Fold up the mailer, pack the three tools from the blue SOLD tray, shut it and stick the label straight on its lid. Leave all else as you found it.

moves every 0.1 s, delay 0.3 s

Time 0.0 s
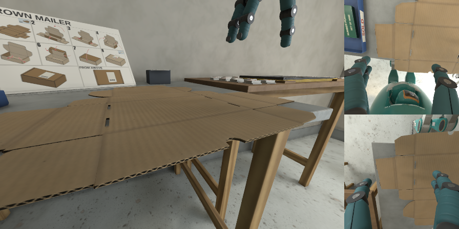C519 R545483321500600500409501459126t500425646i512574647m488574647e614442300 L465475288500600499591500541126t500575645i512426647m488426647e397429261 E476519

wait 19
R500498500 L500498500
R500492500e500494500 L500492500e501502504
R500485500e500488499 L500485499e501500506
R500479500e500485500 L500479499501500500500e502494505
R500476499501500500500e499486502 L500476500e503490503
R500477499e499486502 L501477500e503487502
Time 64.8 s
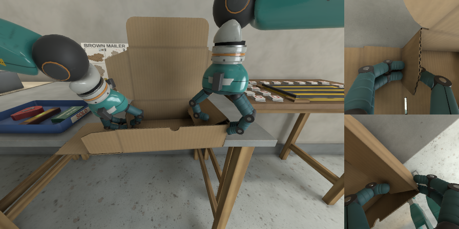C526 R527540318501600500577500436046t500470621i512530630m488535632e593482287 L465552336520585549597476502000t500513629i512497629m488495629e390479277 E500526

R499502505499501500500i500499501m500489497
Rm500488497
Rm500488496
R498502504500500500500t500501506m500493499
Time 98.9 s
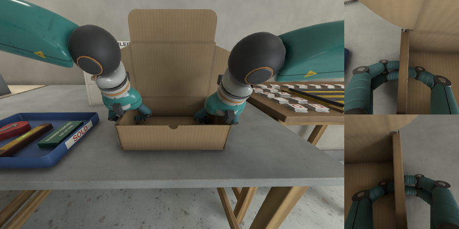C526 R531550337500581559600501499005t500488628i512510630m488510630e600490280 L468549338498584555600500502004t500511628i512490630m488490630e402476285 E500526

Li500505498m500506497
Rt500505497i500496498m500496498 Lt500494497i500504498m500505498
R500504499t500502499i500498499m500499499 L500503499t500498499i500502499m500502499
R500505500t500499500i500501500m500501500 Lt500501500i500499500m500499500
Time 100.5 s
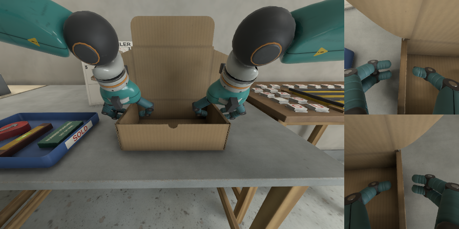C526 R532537337499581558600501499040t500471631i512527631m488527631e603484280 L468541338499584555600500502039t500529629i512472630m488473631e400471284 E500526

R538479486486492509500 L492478484491495497500e492481495
R538480486485492509500 L491486482490494497500
R537480486485491509500 L491491480489494497500
R535480487486491509500 L491491481489494497500
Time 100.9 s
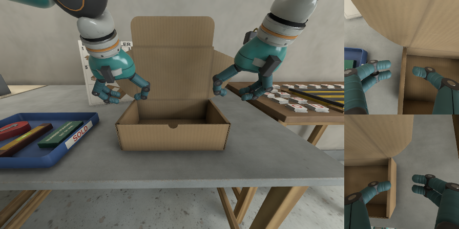C526 R545523332485589544599512508040t500471630i512528631m488527631e618471270 L466528333499588548600498507040t500529630i512472630m488472631e397463283 E500526

R531483488487493508500 L492493485491495497500
R524487490490494506500 L494495488493496498500
R513493495494496504500 L497498493
L499499498498499500500
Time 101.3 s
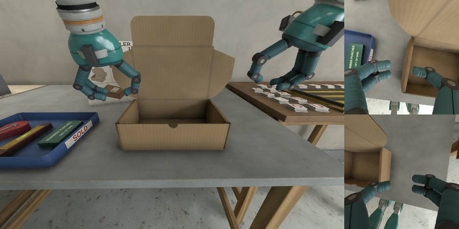C526 R559515326470593523595527516040t500471630i512528631m488527631e627463258 L462524325499594535599495516040t500529630i512472630m488472631e393459280 E500526

hold
R500500500
hold
hold
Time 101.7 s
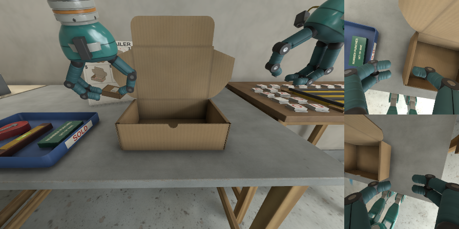C526 R562513324466592517593531518040t500471630i512528631m488527631e629462256 L461523323499595531598495519040t500529630i512472630m488472631e393458279 E500526

R500500499 L500500499
L500500498
R500500499
hold
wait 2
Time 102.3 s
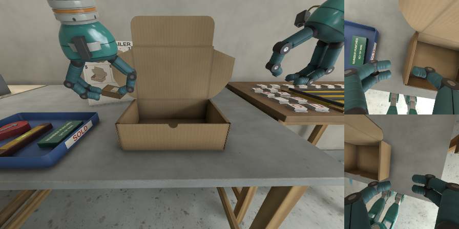C526 R562512324466592517593531518040t500471630i512528631m488527631e629462256 L462523323499595531598495518040t500529630i512472630m488472631e392458279 E500526

Lt500503504i500496504m500496504
Lt500515513i500484513m500484512
Lt500532517i500467517m500467516
Lt500540511i500465512m500465512
Lt500526504i500471504m500471504
Lt500516499
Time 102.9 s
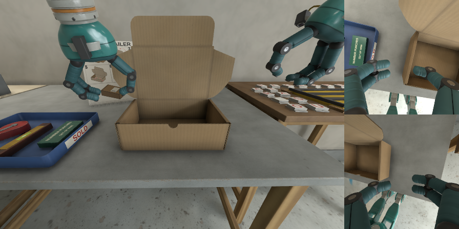C526 R562512324466592517593531518040t500471630i512528631m488527631e629462256 L461523323499595531598495518058t500538639i512462639m488463639e392458279 E500526

Li500493499m500493499
Lt500504499
hold
Rt500497504i500504504m500504504
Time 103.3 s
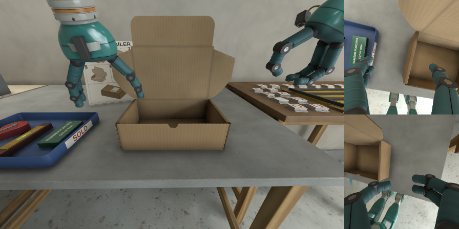C526 R562512324466592517593531518040t500471630i512528631m488527631e629462256 L461523323499595531598495518126t500574646i512427647m488427647e392458279 E500526

Rt500485513i500516513m500517513
Rt500469516i500533516m500533516
Rt500462512i500535512m500535512
Rt500473504i500529503m500529503
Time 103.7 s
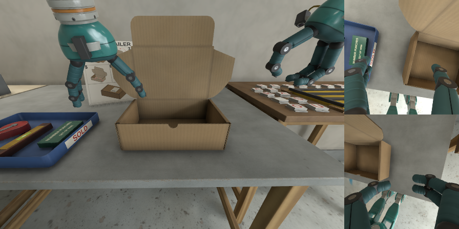C526 R562512324466592517593531518049t500467635i512533636m488533636e629462256 L461523323499595531598495518126t500575646i512426647m488426647e392458279 E500526

Rt500483499
Rt500492498i500508499m500507499
hold
L499500500t500497500i500502500m500502500
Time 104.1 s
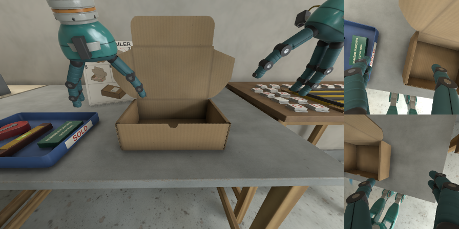C526 R562512324466592517593531518125t500429647i512571647m488571647e629462256 L461523323499595531598495518126t500575645i512426647m488426647e392458279 E500526

L487502499498501500500t500489500i500511500m500511500
L472504497496502500500t500488500i500512500m500512500
L453507495493503500500t500489500i500511500m500511500
L439508493490504501500t500492499i500510499m500511499
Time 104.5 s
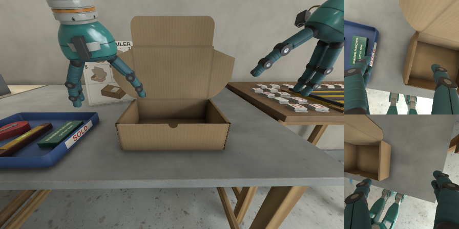C526 R562513324466592517593531518126t500425645i512575647m488574647e629462256 L460524323499595530598495518124t500571646i512430647m488430647e391458278 E500526

L432509493489505501500t500494500i500511500m500511500e468492463
L431510492489505501500t500495500i500511500m500511500e473490464
L433510492490505501500t500494500i500512500m500512500
L435511492490505501500t500493500i500511500m500512500
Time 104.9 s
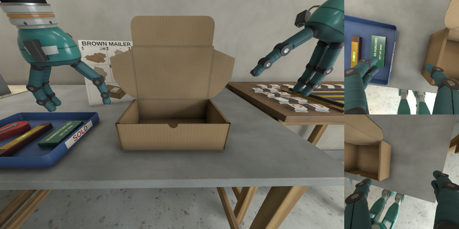C526 R562513324466592517593531518126t500425645i512575647m488574647e629462256 L436527320500598517599498513096t500558646i512445647m488445647e378456265 E500526

L447508495491504501500t500492500i500511500m500512500
L462505496494503501500t500491500i500512500m500512500
L480503498497502501500t500491500i500505500m500505500
L492501499t500491500i500505500m500505500
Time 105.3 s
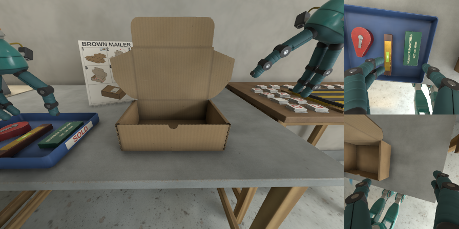C526 R563513324466592517593531518126t500425645i512575647m488574647e629462256 L409532316500600503600499507075t500551646i512458647m488459647e370455253 E500526

Lt500491500i500504500m500503500
Lt500500499i500502500m500501500
Lt500495499i500506499m500506499
Lt500495500i500501500m500501500
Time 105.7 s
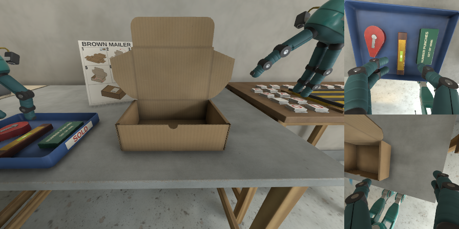C526 R562513324466592517593531518126t500425645i512575647m488574647e629462256 L404532315500600500600500505057t500540646i512465647m488466647e369455252 E500526

Lt500495500
Lt500499500i500499500m500499500
L501500501t500498500
hold
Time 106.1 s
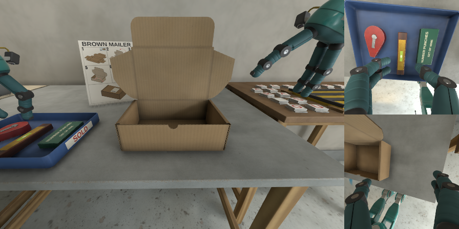C526 R562513324466592517593531518126t500425645i512575647m488574647e629462256 L404532315500600500600500505050t500535645i512468647m488468647e369455252 E500526

hold
hold
L498511499
L497523498
L497529499
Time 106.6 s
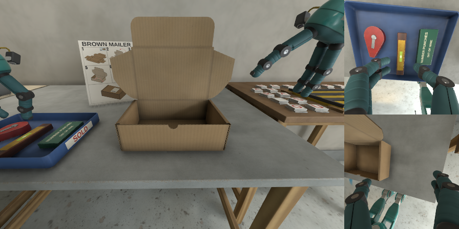C526 R562513324466592517593531518126t500425645i512575647m488574647e629462256 L404532315500600500600500505048t500534645i512468646m488468646e370455252 E500526

L499528500
L500525500
L500520499
L500512500
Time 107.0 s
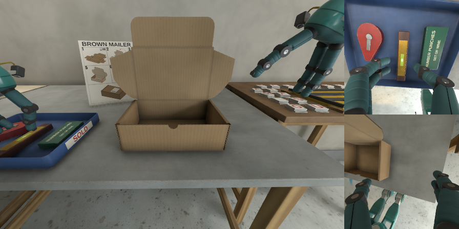C526 R562513324466592517593531518126t500425645i512575647m488574647e629462256 L403543315500600500600500505048t500534645i512468646m488468646e370459253 E500526

L500504500
hold
hold
hold
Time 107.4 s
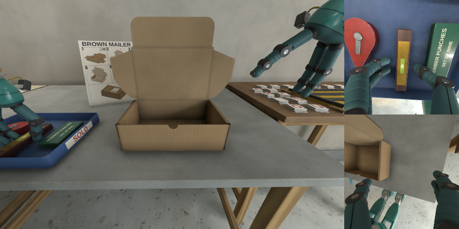C526 R562513324466592517593531518126t500425645i512575647m488574647e629462256 L403549315500600500600500505048t500534645i512468646m488468646e370462254 E500526

L500502500t500496500i500504500m500504500
L500504500t500495500i500505500m500505500
Lt500495500
Lt500495500i500505500m500505500
L500501500t500495500i500505500m500505500
Lt500495500i500505500
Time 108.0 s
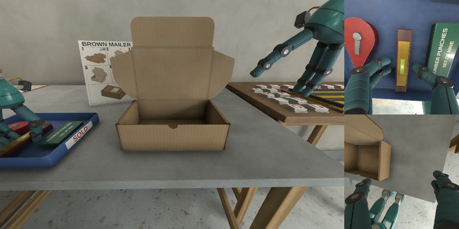C526 R563513324466592517593531518126t500425645i512575647m488574647e629462256 L403550315500600500600500505042t500530645i512471647m488471646e370462254 E500526

Lt500495500i500505500m500505500
Lt500495500i500505500
Lt500495500i500505500m500504500
Lt500495500i500505500m500504500
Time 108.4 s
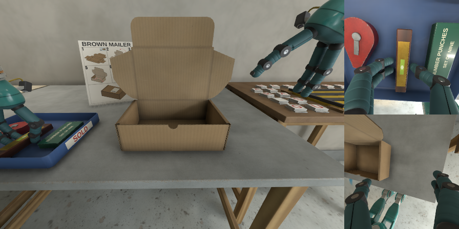C526 R563513324466592517593531518126t500425645i512575647m488574647e629462256 L403550315500600501600500505031t500525645i512477646m488476646e370462254 E500526

Lt500495500i500505500m500504500
Lt500501500i500499500m500505500
Lt500494498i500504499m500503499
Lt500488496i500508497m500507498
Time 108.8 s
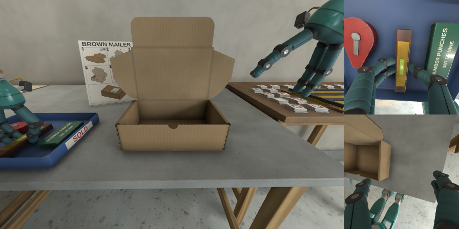C526 R562513324466592517593531518126t500425645i512575647m488574647e629462256 L403549315500600501600500505023t500521646i512481647m488480647e370462254 E500526

Lt500483493i500512495m500510496
Lt500484494i500512496
Li500513496m500511496
hold
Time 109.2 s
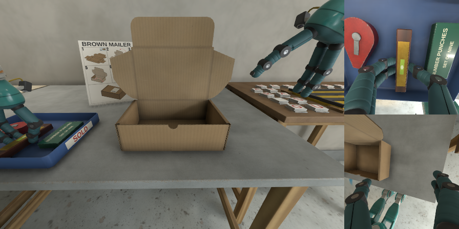C526 R562513324466592517593531518126t500425645i512575647m488574647e629462256 L403549315500600500600500505021t500520645i512482647m488481646e370462254 E500526

L500498500
L500484500500498500500
L503468501500494500500
L519459502500485499500e502483501
L538460504500477499500e509486513
L555470506499470500500e517494526
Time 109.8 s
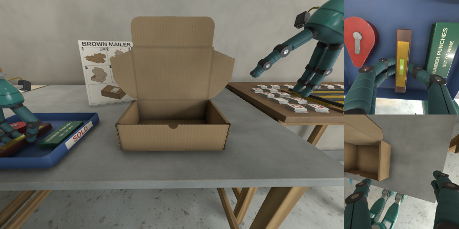C526 R562513324466592517593531518126t500425645i512575647m488574647e629462256 L403545315500600500600500507020t500519645i512482647m488481646e370459253 E500526

L566482507499466500500e525501536
L571490507500464500500e531504540
L571491507500464499500e536504540
L571491508502465498500
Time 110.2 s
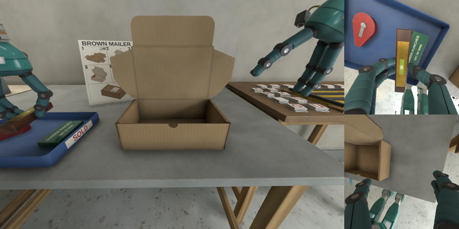C526 R562512324466592517593531518126t500425645i512575647m488574647e629462256 L421530317500600500591500542020t500519645i512482647m488481646e376456263 E500526

L571492510504467498500
L570495512507471497500
L570497513511475496500
L570499514514477495500e548502525
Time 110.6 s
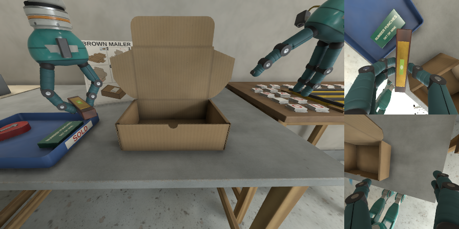C526 R562513324466592517593531518126t500425645i512575647m488574647e629462256 L452527321500600502558498581020t500519645i512482647m488481646e393458280 E500526

L569500515515478495500e553502522
L569502516516478495500e559504519
L566506517515480495500e561508515
L547526519510486496500e549519509
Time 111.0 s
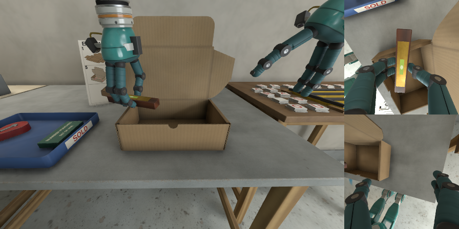C526 R562513324466592517593531518126t500425645i512575647m488574647e629462256 L482526327502598519525481595020t500519645i512482647m488481646e414459291 E500526

L525543521506492498500
L509543517
L503534510
L502524505
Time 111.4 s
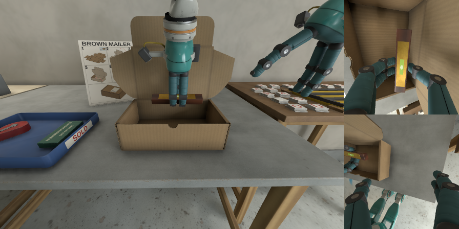C526 R562513324466592517593531518126t500425645i512575647m488574647e628462256 L505533335500593536500464593020t500519645i512482647m488481646e435466295 E500526

L503519501
L502511501
hold
L499500500
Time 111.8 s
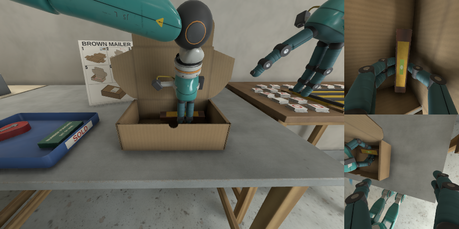C526 R562513324466592517593531518126t500425645i512575647m488574647e629462256 L508546339500593537499463593020t500519645i512482647m488481646e439474295 E500526

hold
hold
hold
hold
L499500500
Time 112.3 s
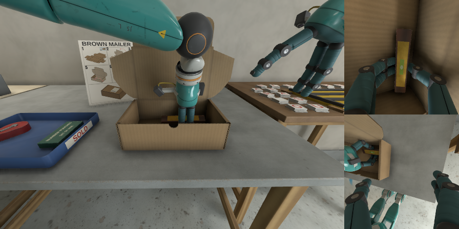C526 R562513324466592517593531518126t500425645i512575647m488574647e629462256 L508548339500593538499462593020t500519645i512482647m488481646e440474295 E500526

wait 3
L500501500t500493498i500507498m500506498
L500502500t500499500i500501500m500501500
Lt500501500i500498500m500498500
L500498498t500502500i500497500m500497500
L499485491499500500500t500503499i500495500m500496500
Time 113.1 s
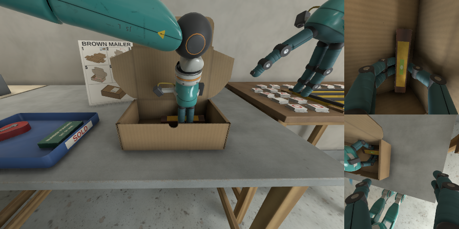C526 R562513324466592517593531518126t500425645i512575647m488574647e629462256 L508548339500593538499462593021t500520645i512482647m488481646e439474295 E500526

L498469483498500500500t500508499i500490500m500492500
L493456472493499500500t500516500i500484500m500484500
L483452464488496499500t500516500i500484500m500484500
L462464471486483497500e463478496
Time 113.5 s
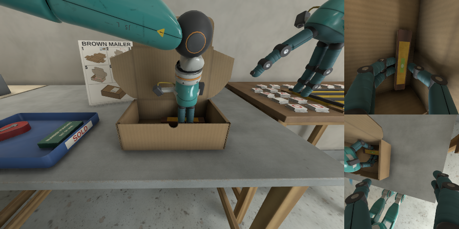C526 R562513324466592517593531518126t500425645i512575647m488574647e629462256 L507544337500593537499463593028t500523645i512478647m488478646e437471295 E500526

L441481483487468495500e450487491
L430492492488460494500
L426497496489458494500
L426500497489457495500
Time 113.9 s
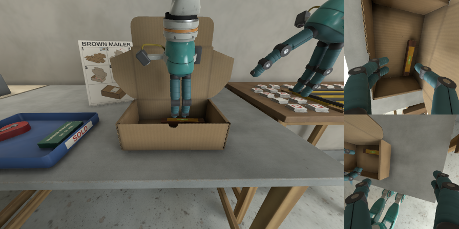C526 R562513324466592517593531518126t500425645i512575647m488574647e629462256 L496528324498598522482478596060t500539645i512462647m488462646e422462293 E500526

L426501498491457496500
L427504501494457497500
L428508503496458497500
L430511504498460499500e463496468
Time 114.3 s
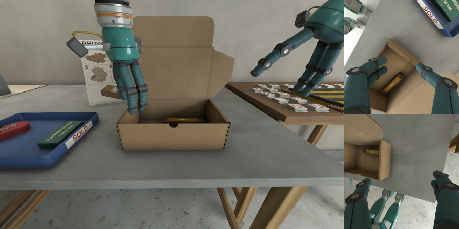C526 R562513324466592517593531518126t500425645i512575647m488574647e629462256 L465526322498600505427495569062t500540645i512461647m488461646e397462283 E500526

L436511505500463500500e471494471
L451509504500472500500
L467506503500482500500
L484504502500491501500
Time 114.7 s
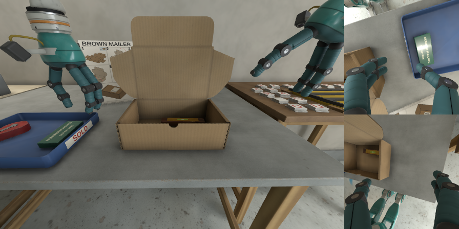C526 R562513324466592517593531518126t500425645i512575647m488574647e629462256 L435530322500600500401500515062t500540645i512461647m488461646e381460269 E500526

hold
hold
L501499500500500500500
L500501501
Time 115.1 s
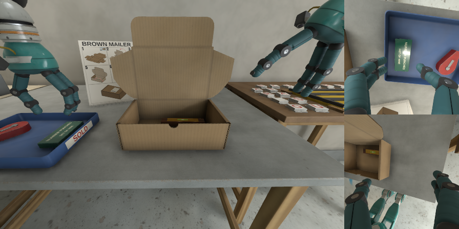C526 R563513324466592517593531518126t500425645i512575647m488574647e629462256 L423532323500600500400500490062t500540645i512461647m488461646e378461265 E500526

L497510509500501500500
L495519516500503500500
L496522515
L497520509
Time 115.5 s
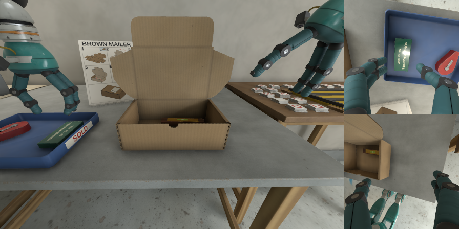C526 R562513324466592517593531518126t500425645i512575647m488574647e629462256 L422533324500600500400500490062t500540645i512461647m488461646e378461266 E500526

L498518503
L499517500
L500517500
L500516500
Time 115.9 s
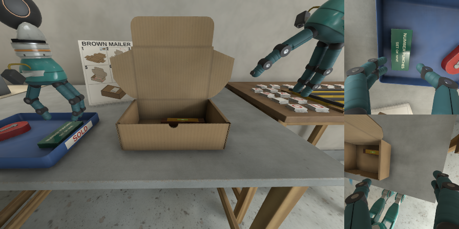C526 R562513324466592517593531518126t500425645i512575647m488574647e629462256 L421541329500600500400500493062t500540645i512461647m488461646e381466269 E500526

L500509500
L500503500
L501501500i500498500
hold
